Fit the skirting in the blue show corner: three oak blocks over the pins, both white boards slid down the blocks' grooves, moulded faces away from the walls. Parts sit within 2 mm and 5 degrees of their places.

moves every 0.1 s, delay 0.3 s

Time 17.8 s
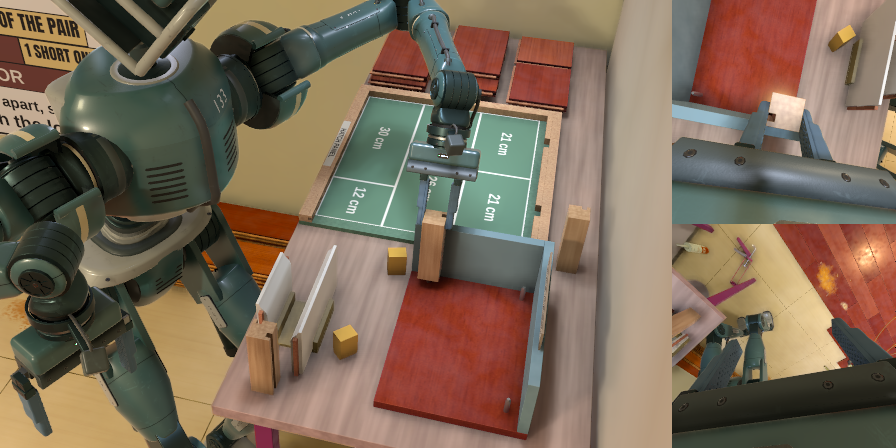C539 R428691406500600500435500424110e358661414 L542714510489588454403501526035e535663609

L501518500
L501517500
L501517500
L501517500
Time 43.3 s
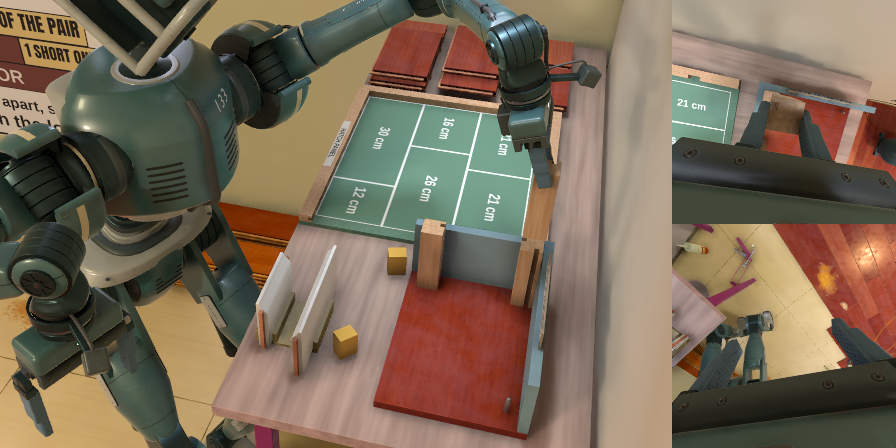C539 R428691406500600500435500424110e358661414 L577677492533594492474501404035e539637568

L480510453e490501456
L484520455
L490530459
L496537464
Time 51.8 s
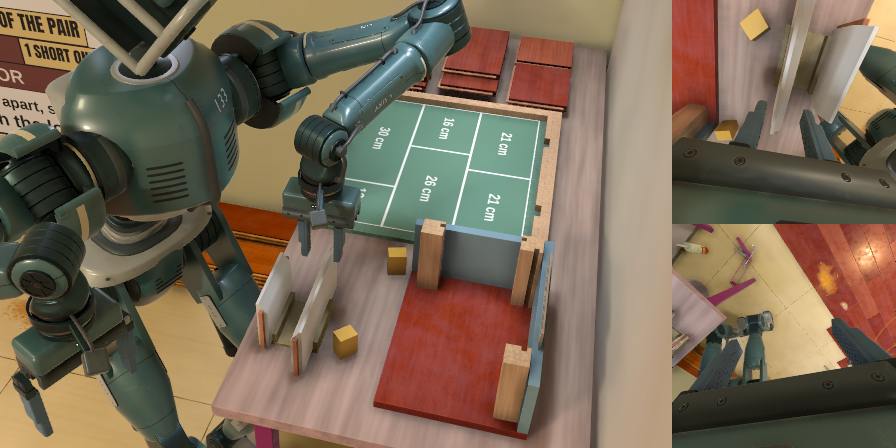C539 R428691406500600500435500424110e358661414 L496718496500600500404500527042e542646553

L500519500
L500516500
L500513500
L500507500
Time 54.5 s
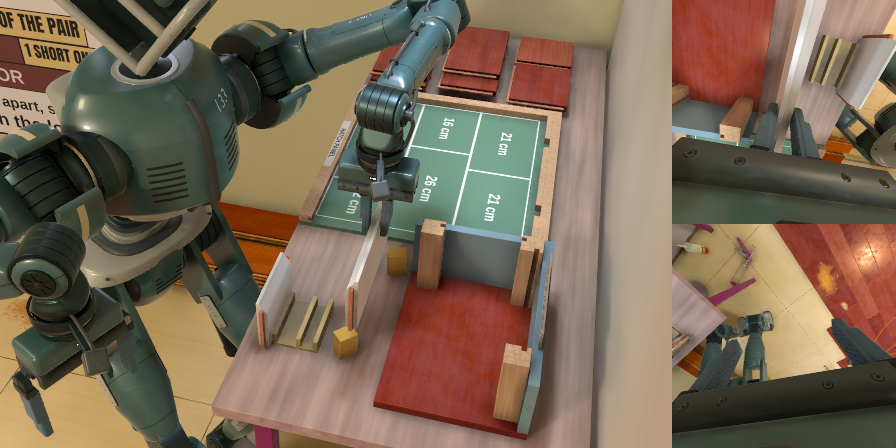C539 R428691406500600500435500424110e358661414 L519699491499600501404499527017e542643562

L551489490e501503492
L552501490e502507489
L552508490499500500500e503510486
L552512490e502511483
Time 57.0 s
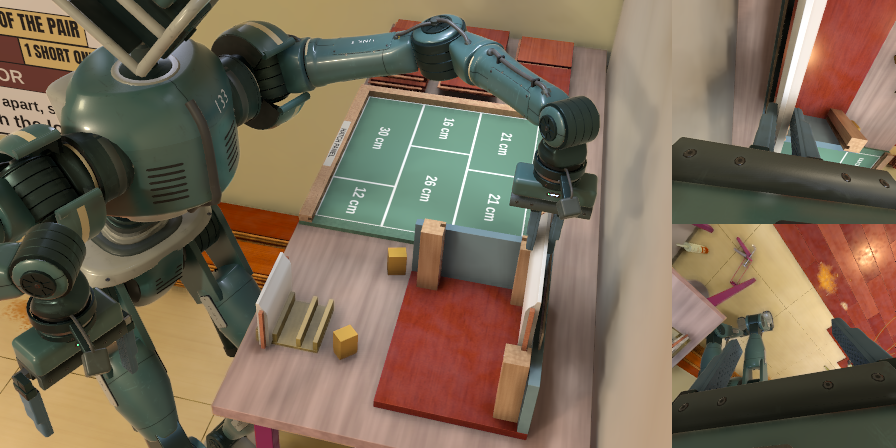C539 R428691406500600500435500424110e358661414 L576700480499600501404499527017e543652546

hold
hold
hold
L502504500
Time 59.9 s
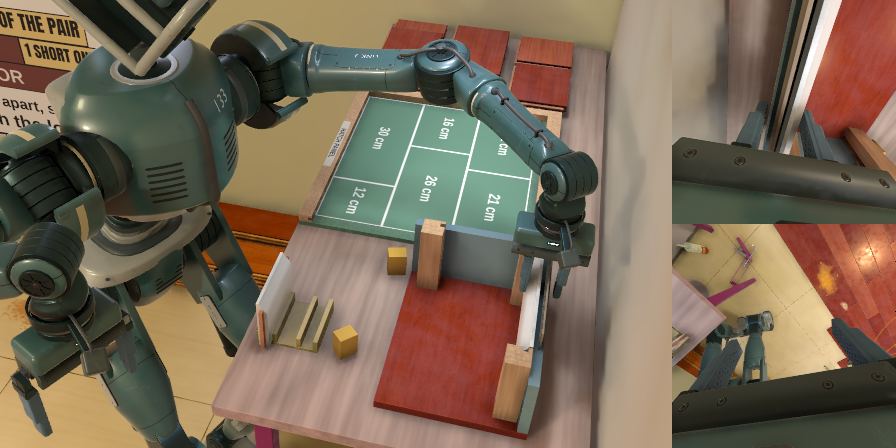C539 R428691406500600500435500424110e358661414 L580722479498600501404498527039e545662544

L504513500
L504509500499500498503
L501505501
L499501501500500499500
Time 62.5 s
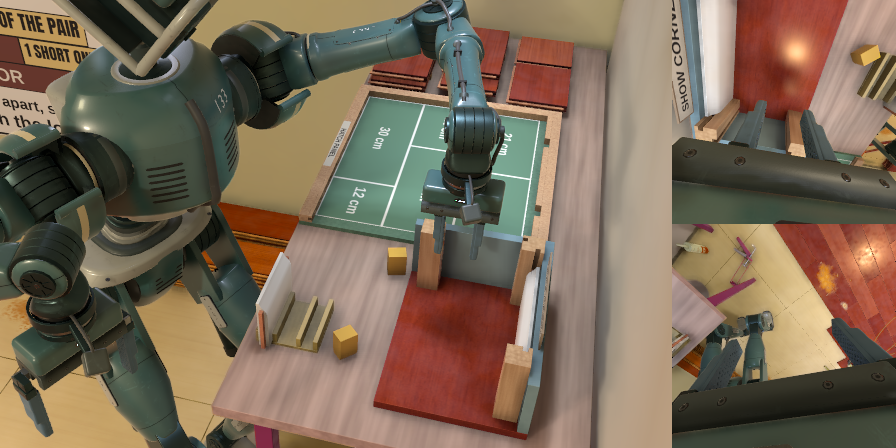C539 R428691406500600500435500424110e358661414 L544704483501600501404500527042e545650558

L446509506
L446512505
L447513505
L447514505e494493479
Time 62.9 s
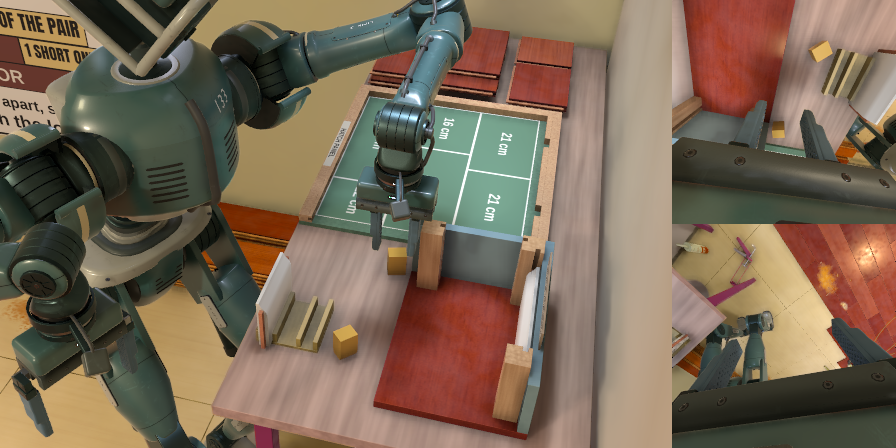C539 R428691406500600500435500424110e358661414 L520706486501600500404500527042e543646558

L447514506e491492475
L450513506e490493473
L455511505e489495472
L463509503e489495475
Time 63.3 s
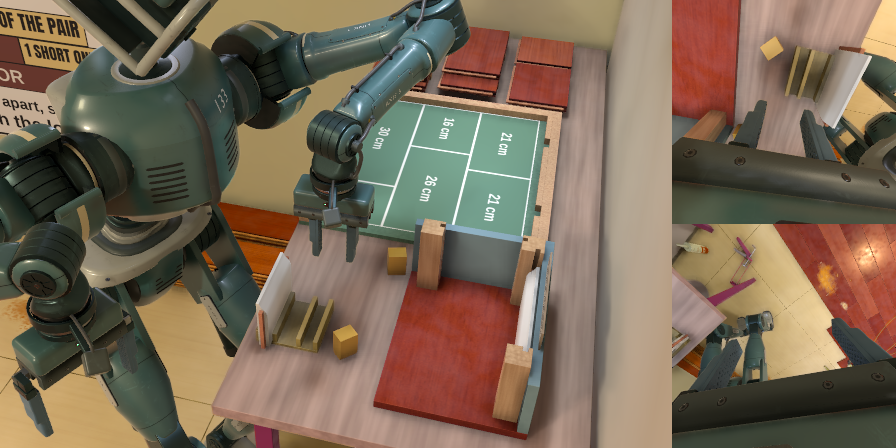C539 R428691406500600500435500424110e358661414 L495712489500600500404500527042e540644547

L473507502
L482505502
L491503501
hold
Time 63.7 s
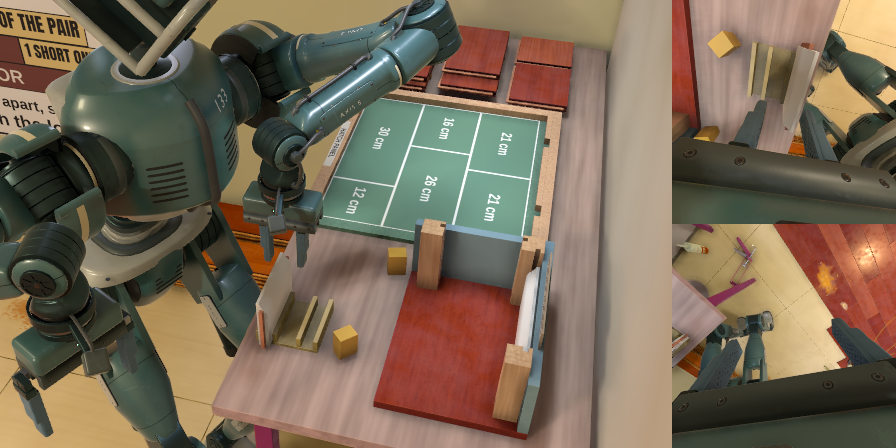C539 R428691406500600500435500424110e358661414 L480716490500600500404500527042e536642539

hold
hold
L500506499
L500514499499500500497
L500519499
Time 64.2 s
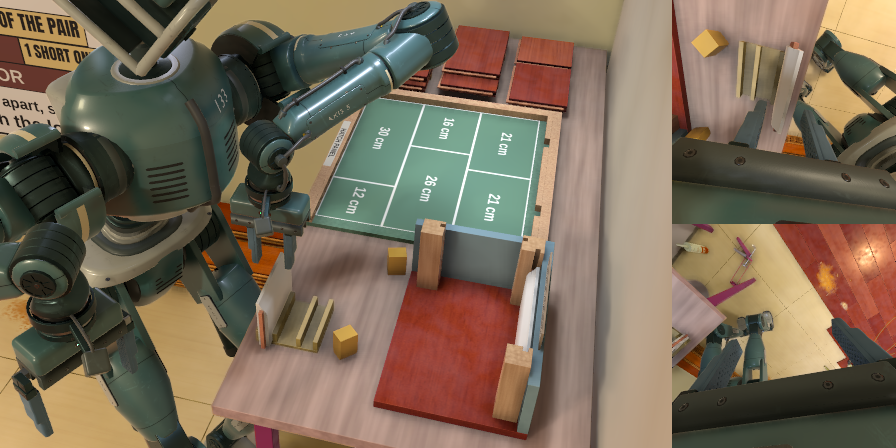C539 R428691406500600500435500424110e358661414 L477717491500600500404500527042e534641535

L500519499
L501519500
L500519500
L500517500
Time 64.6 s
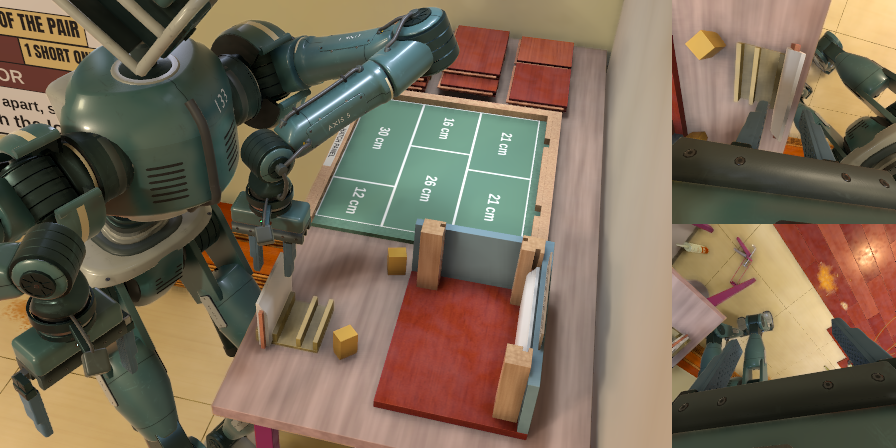C539 R428691406500600500435500424110e358661414 L477722490500600499404500527039e535644533

L500513500500501499497
L500507500500500499497
L500502500500500500500
hold
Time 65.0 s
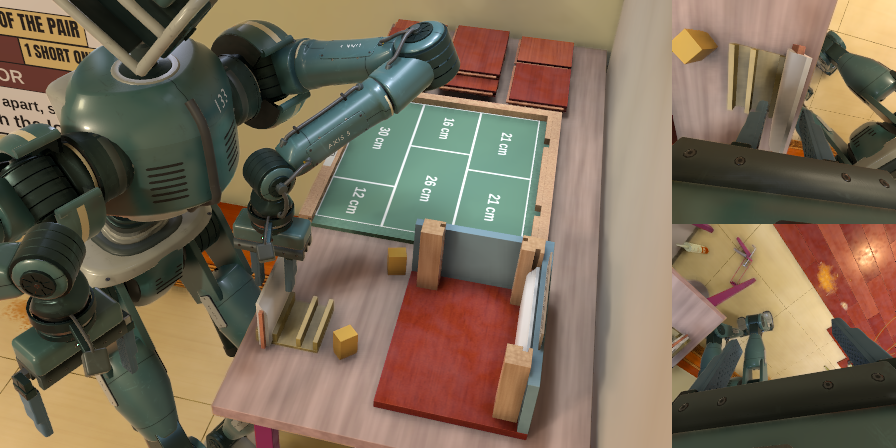C539 R428691406500600500435500424110e358661414 L477729490500600499404500527039e535648531

L500500500500500500464
hold
hold
hold
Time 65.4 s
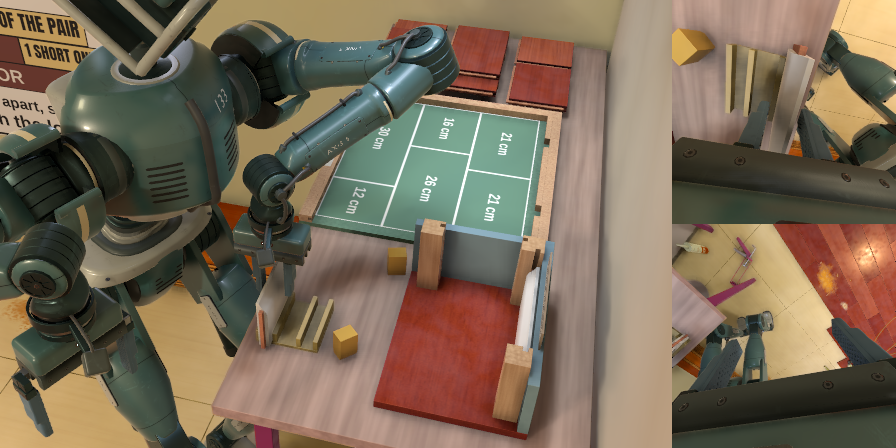C539 R428691406500600500435500424110e358661414 L477731490500600499404501527036e535649530

hold
hold
L500490500
L501480500500501501500e499488509
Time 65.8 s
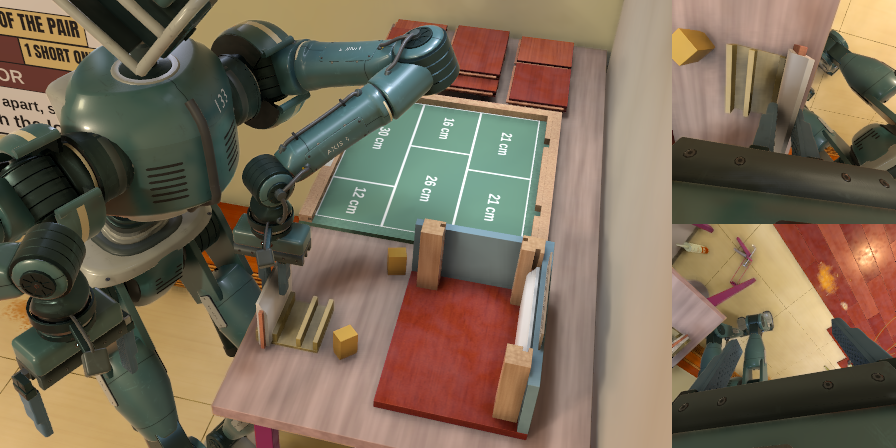C539 R428691406500600500435500424110e358661414 L477731490501600499404501527017e535649530

L508469501500506500500
L517462503500513500500
L529461505500518500500
L538464507500521500500
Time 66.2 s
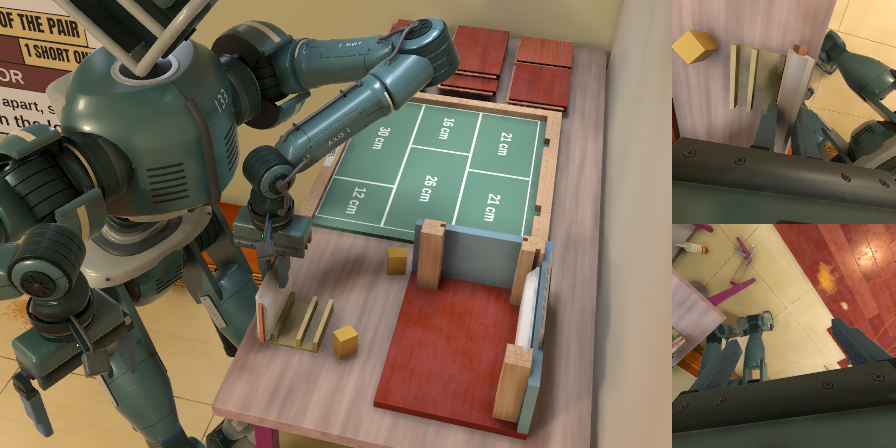C539 R428691406500600500435500424110e358661414 L477726490500600499404500529017e535647531

L542467508500523500500
L543467508500525500500e510502541
L543467508500527500500e507502537
L543468508500528500500e505503532
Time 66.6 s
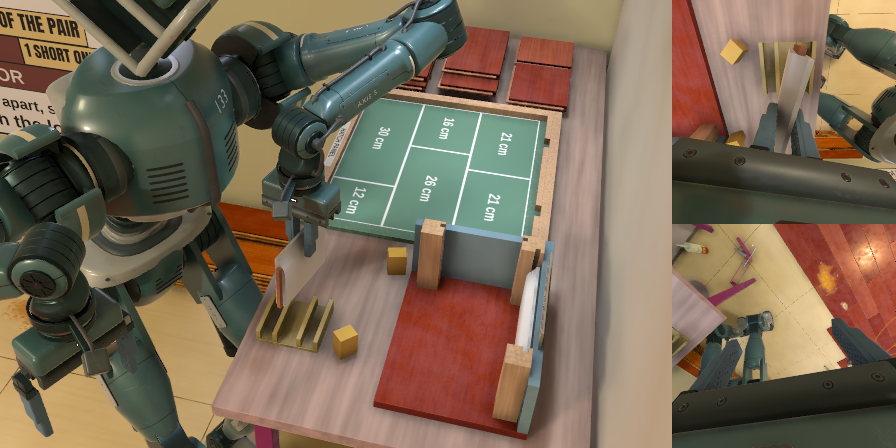C539 R428691406500600500435500424110e358661414 L491710493500600499415500553017e540644546

L545471508500529499500e504506528
L547475509499530499500e503508525
L550482509500531500500e504512522
L552490509500530500500e503511519
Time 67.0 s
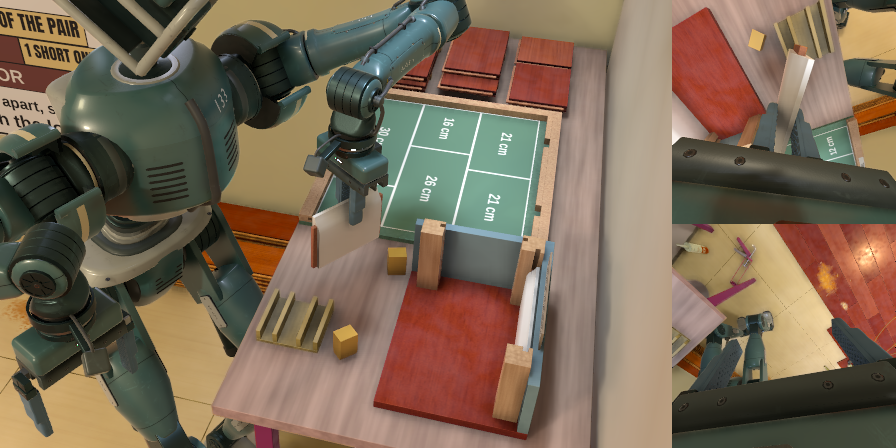C539 R428691406500600500435500424110e358661414 L512695496499600500447500585017e543646565

L553498509500528499500
L554503510500527499500
L554506510500525499500
L552507509500522500500
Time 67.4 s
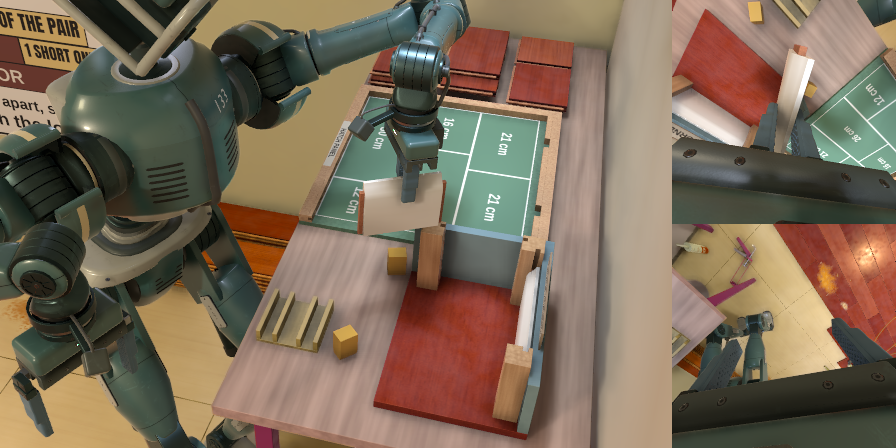C539 R428691406500600500435500424110e358661414 L531690500498600500482500598017e545649572

L545506508499518499500
L537505506499513499500
L525507504500508499500
L514508502501504499500
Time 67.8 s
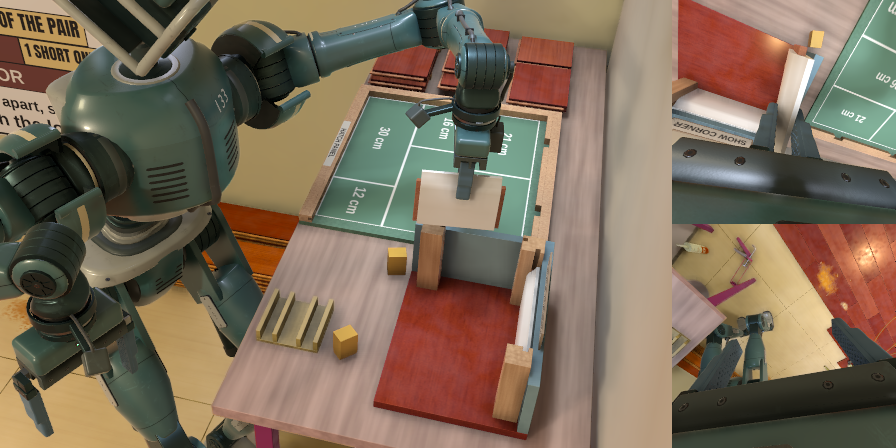C539 R428691406500600500435500424110e358661414 L555693505498600500519500598017e546656577

L505506500500502499500e500500500
Le499497501
hold
L500499500
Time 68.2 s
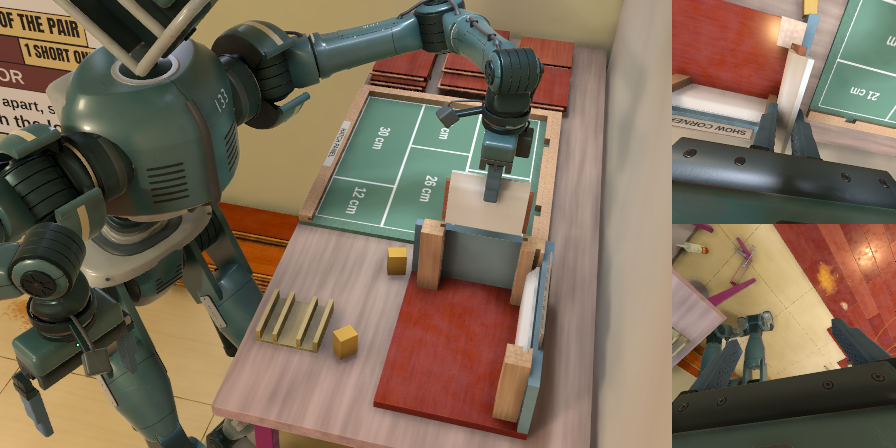C539 R428691406500600500435500424110e358661414 L562696506499600501527499596017e546658577

hold
L500501499
L500503499499500501500
L500505499
L500505500
L500505500
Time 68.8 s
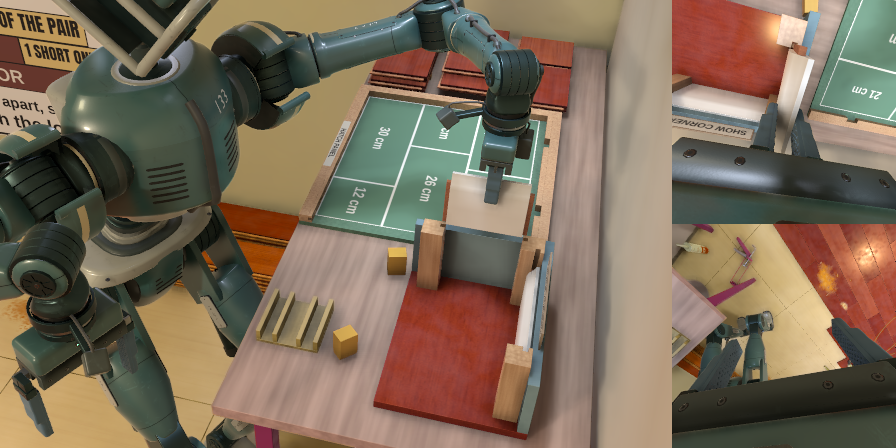C539 R428691406500600500435500424110e358661414 L562696506499600500527500596017e546657577

L500504500
L500504500
L500504500
L500504500
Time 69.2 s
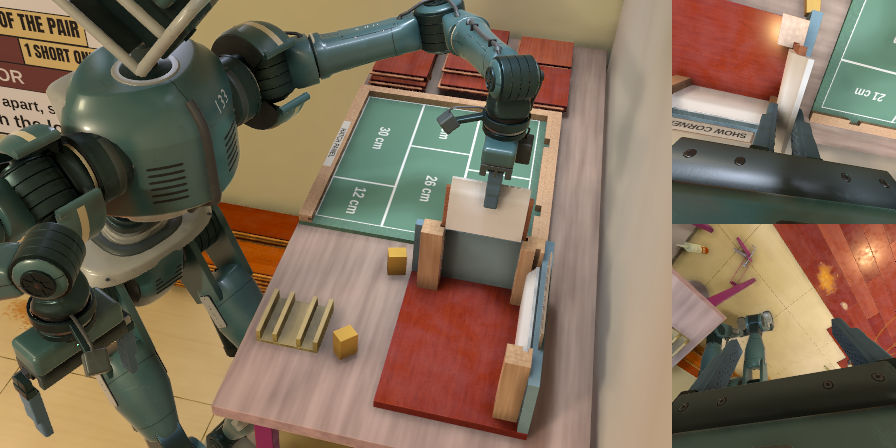C539 R428691406500600500435500424110e358661414 L562698506499600500527501596017e546658578

L500504500
hold
hold
hold
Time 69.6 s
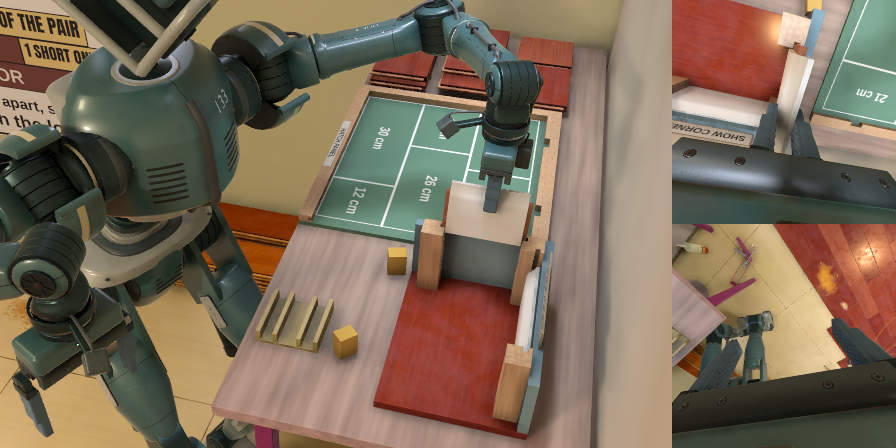C539 R428691406500600500435500424110e358661414 L562700506499600500527501596017e547659578

L500504501500499499500
L500510503
L501514504
L502514506500500500500
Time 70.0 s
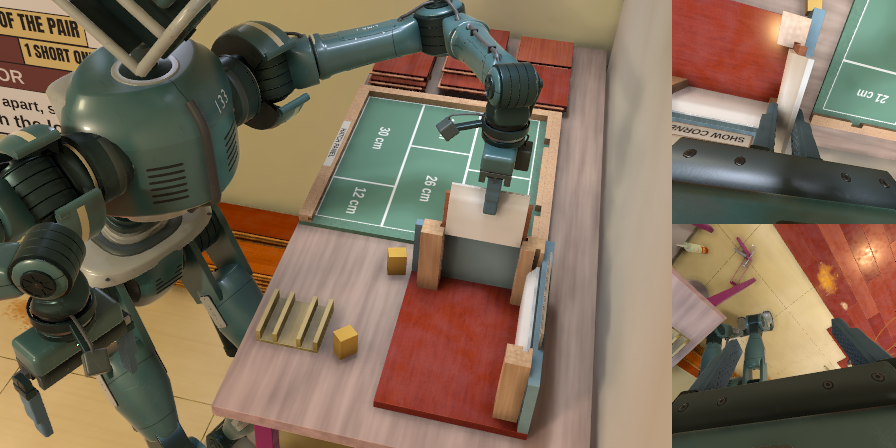C539 R428691406500600500435500424110e358661414 L562701506499600500527501596017e547660578

L502515506
L501516507
L502517507
L503516508503500499510
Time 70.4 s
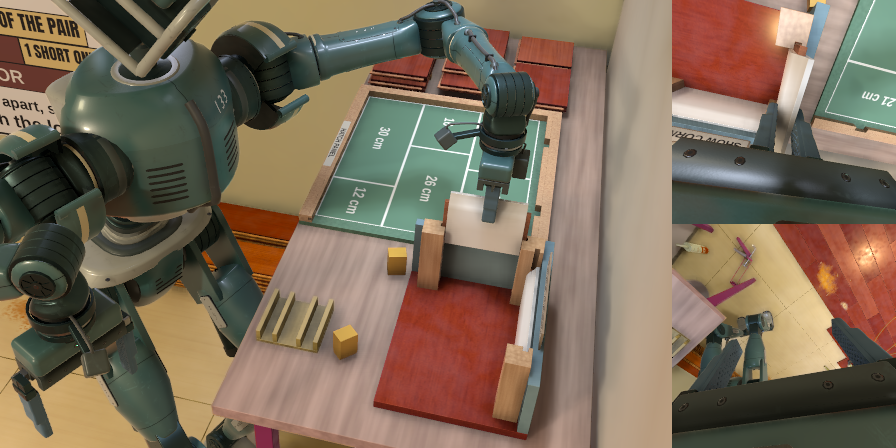C539 R428691406500600500435500424110e358661414 L563706506499600497527503596017e547662580

L503514510503500500505
L503513510503499500510
L503511510
L503510509503500499505
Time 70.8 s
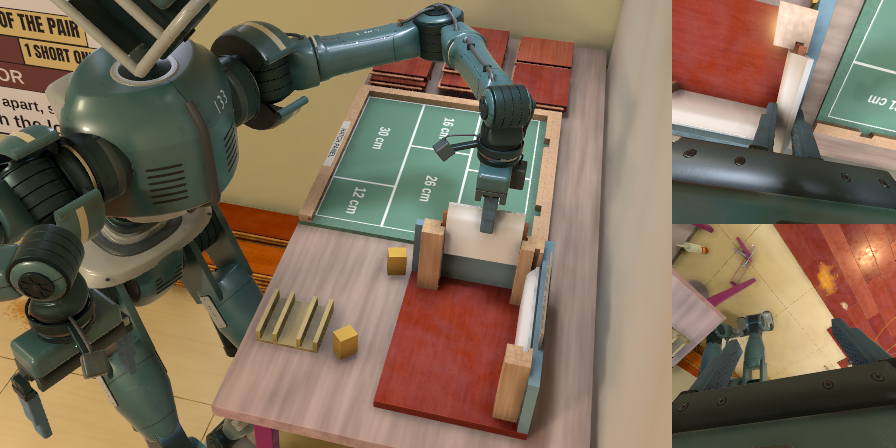C539 R428691405500600500435500424110e358661414 L563712507500600497527503596023e547664582

L503509509503500500500
L502508507502500500505
L502507507
L501505505
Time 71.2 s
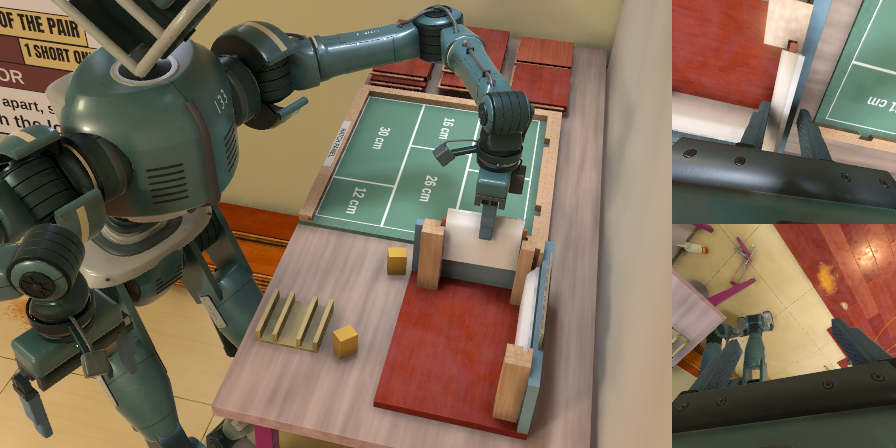C539 R428691405500600500435500424110e358661414 L563715508500600497527503596034e547666583

L501507505
L501509504e500499500
L501512504
L501515504
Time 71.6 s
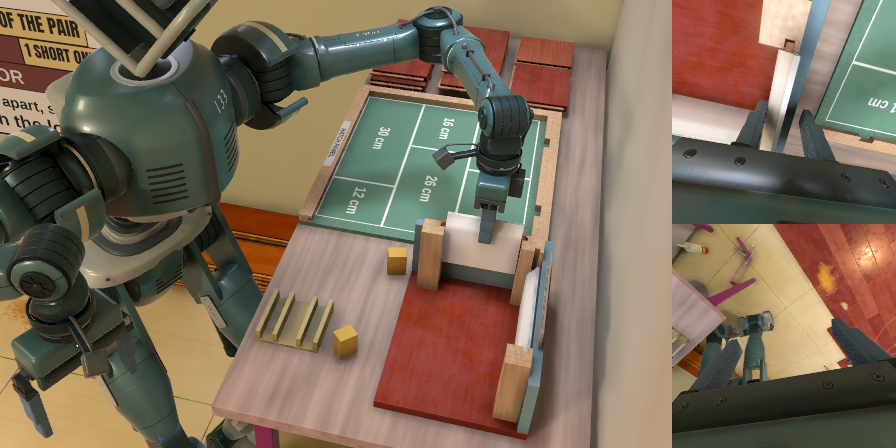C539 R428691406500600500435500424110e358661414 L563717509500600497527503596040e547667584

L501517504
L501517504
L501516503
L501515503
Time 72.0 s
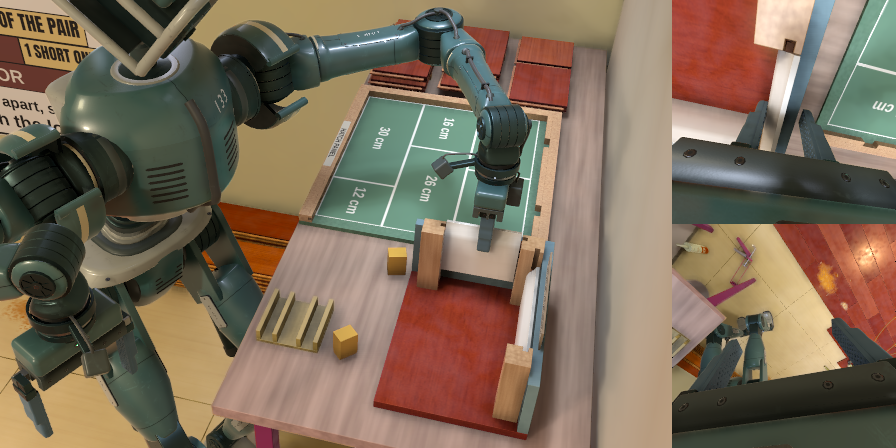C539 R428691406500600500435500424110e358661414 L563722509500600498527502596040e547667584

L501513503
L501510503501499500503
L500505501
L500501498
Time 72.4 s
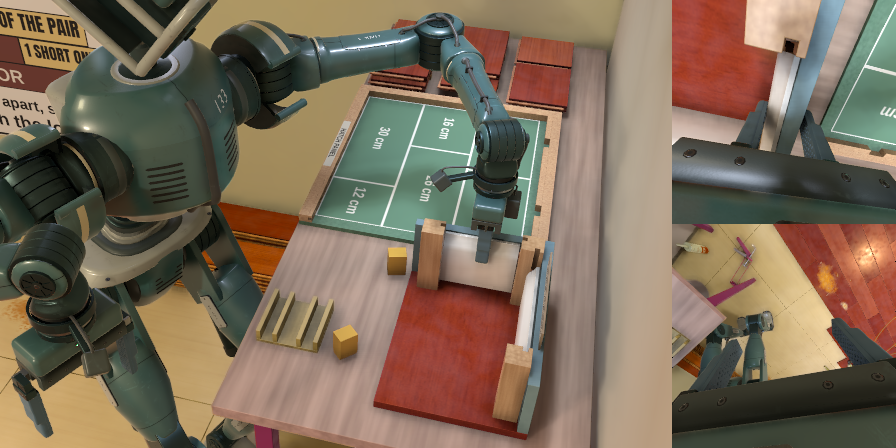C539 R428691406500600500435500424110e358661414 L563728509500600498527502596040e547669584

hold
hold
hold
hold
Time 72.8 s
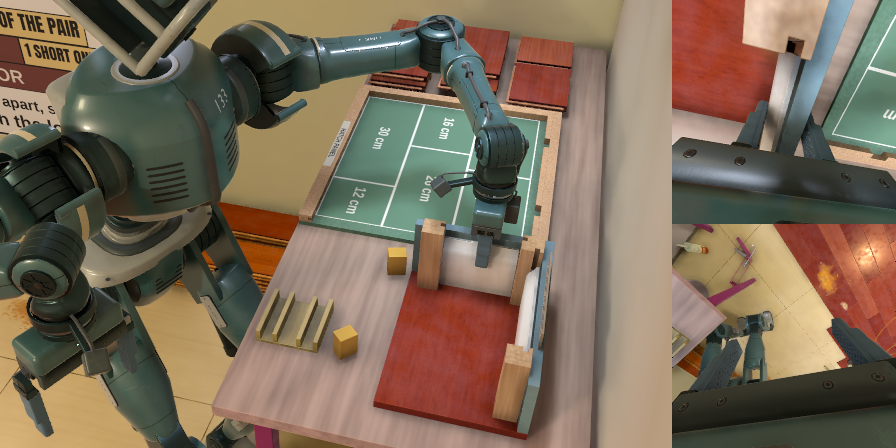C539 R428691406500600500435500424110e358661414 L563729508500600498526502597040e547670583

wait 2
L499492500
L500484500
L500475500
L499469499500500500504e499487499
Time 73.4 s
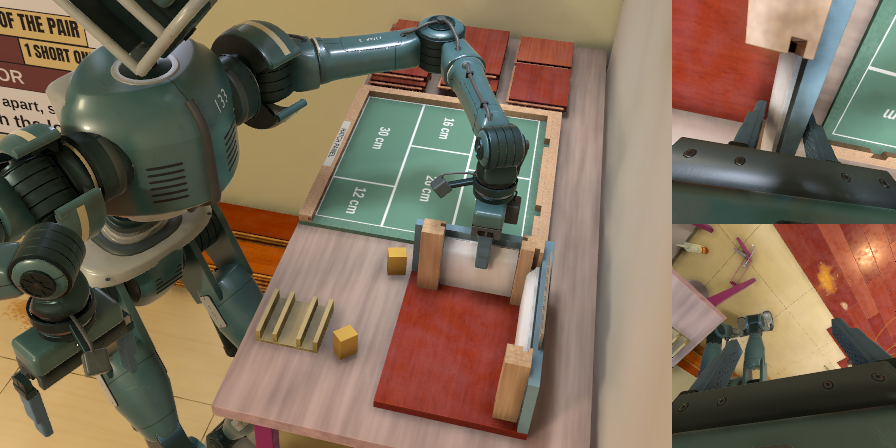C539 R428691406500600500435500424110e358661414 L563729508500600499526501597043e547670582

L495466494e500484492
L490466487501500500511
L481474476
L474484467500500500513
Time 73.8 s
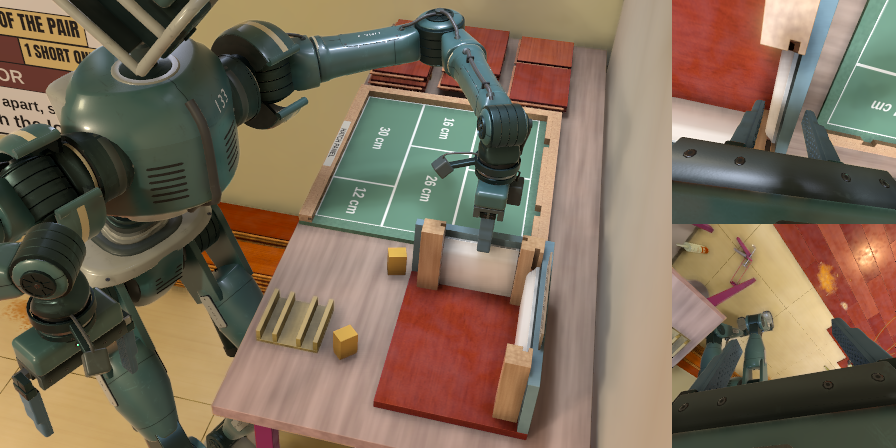C539 R428691406500600500435500424110e358661414 L563718508500600499526501597047e547667582

L471489462
L471489461500500500512e500490463
L471489462e497487463
L472490464500500501508
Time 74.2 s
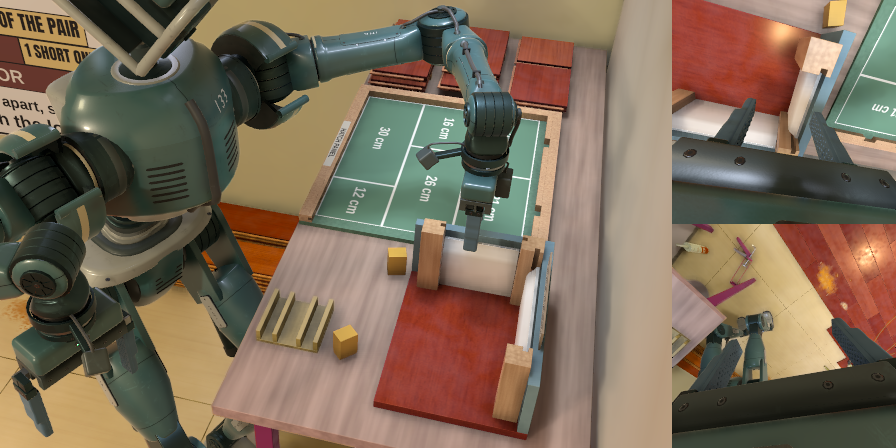C539 R428691406500600500435500424110e358661414 L554708497500600499526501597069e548662574

L476492469
L480492475
L486494482
L491496488
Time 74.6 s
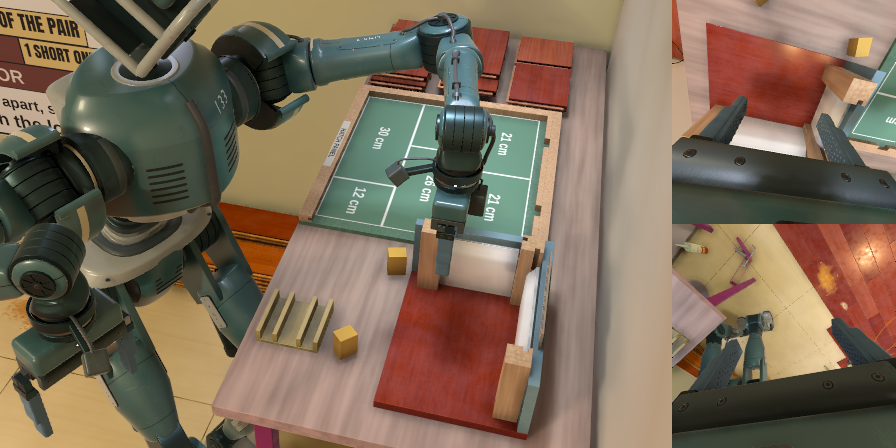C539 R428691406500600500435500424110e358661414 L542704481500600499526501597085e546657558

L496499494
L499500498500500500503
hold
hold
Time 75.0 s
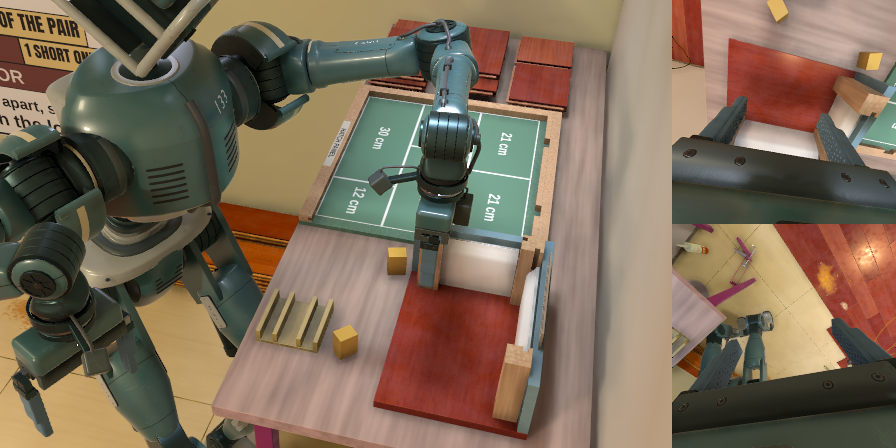C539 R428691406500600500435500424110e358661414 L536701474499600499526501597085e545656549

hold
hold
hold
hold
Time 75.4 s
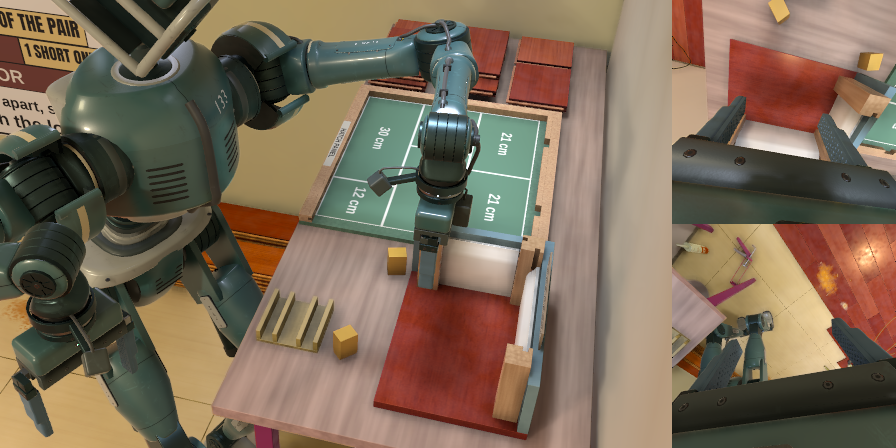C539 R428691406500600500435500424110e358661414 L536701474499600499526501597088e544656549

hold
hold
hold
hold
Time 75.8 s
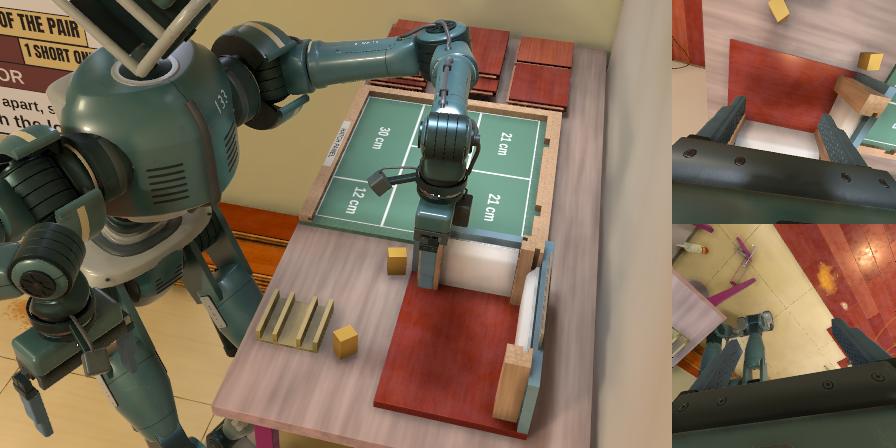C539 R428691406500600500435500424110e358661414 L536701474499600499526501597088e544656549

done
